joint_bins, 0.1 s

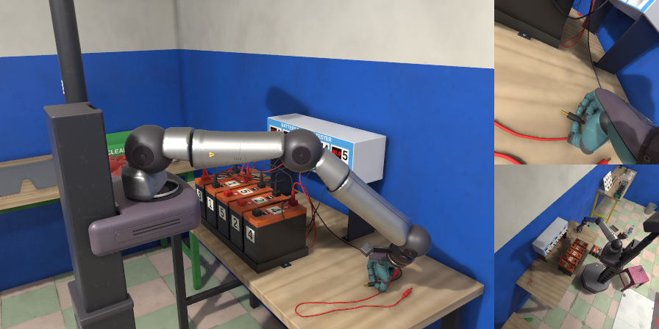R joints 36 90 -3 39 -139 -69 59, 580 -261 815, -6 3 -100, 44 90 0, 4, tips 18 32 106, 18 60 108, 6 44 74, -10 40 66, -21 39 59. Torso joints 829. Base. Camera -216 -892 1502, 49 81 -32, 85 -53 -2

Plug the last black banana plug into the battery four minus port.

128 129 128 127 128 128 128 2 128 128 128 128 127 128 128 128 128 128 128 128 128 128 128 128 128 128 128
